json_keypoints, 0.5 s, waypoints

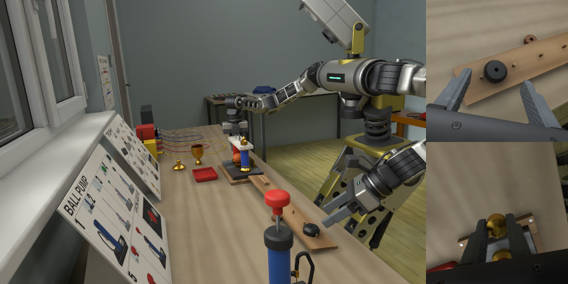R 439 -262 67, 0 0 -100, -99 15 0, 25. L 384 430 69, 65 -39 -65, -53 -85 -2, 68. Base. Camera 767 1084 463, -16 -95 -25, -98 18 -8
{"right": {"points": [438.6, -262.4, 187.3, 460.8, -265.4, 67.3, 416.5, -258.4, 67.3]}, "left": {"points": [306.2, 477.6, 147.0, 360.8, 393.2, 68.2, 407.4, 467.3, 69.7]}, "base": [0.0, 0.0, 0.000]}

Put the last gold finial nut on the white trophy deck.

{"right": {"points": [439.7, -230.6, 298.4, 449.3, -226.6, 178.4, 430.9, -234.4, 178.3]}}
